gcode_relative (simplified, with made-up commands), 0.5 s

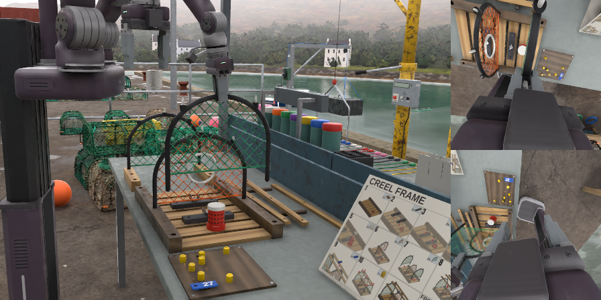R 233 -409 561, 0 1 -100, -87 -50 0, 74. L 451 -52 452, 13 4 -99, 22 -98 -1, 20. Base. Camera 258 -1454 591, 14 97 -21, 99 -14 2

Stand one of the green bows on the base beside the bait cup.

T2 G91 G1 X12.8 Y-53.1 Z-85.2 A0.3 B-0.2 C0.7 S0.0
